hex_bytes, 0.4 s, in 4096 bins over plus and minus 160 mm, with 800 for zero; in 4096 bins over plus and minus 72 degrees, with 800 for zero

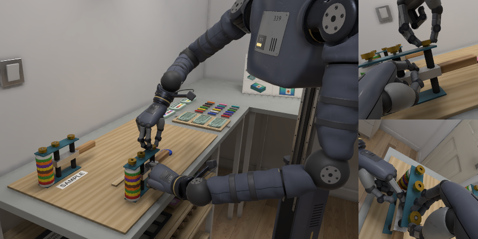R -71 431 913, 1 100 0, -64 0 -76, 18, tips 15 30 124, 24 62 125, 6 64 125, -10 43 56, -22 42 51. L -45 531 851, -24 73 65, 77 54 -33, 0, tips 33 -78 94, 29 -110 121, 6 -40 64, -10 -37 59, -22 -38 54. Camera 1423, 1 35 94, 100 -4 0

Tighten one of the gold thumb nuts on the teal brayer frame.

7F57F98008007F1CD2F8B8018327F3800800800800800800800800800800800800801800800800800800FFF800800800800800800800800800800800800800800800
